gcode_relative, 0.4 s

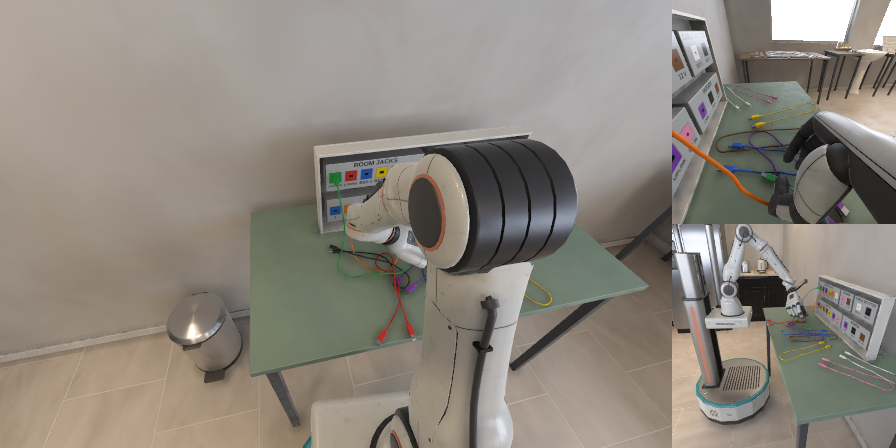R 570 -148 82, 49 -21 -85, -38 -93 1, 12, tips 24 43 154, 24 91 157, 9 62 105, -14 57 94, -30 55 85. Base. Camera 23 148 731, 71 -7 -70, -10 -100 0

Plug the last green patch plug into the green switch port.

G91 G1 X-3.8 Y-1.5 Z-26.9 A0.1 B0.4 C-3.7 S11.9
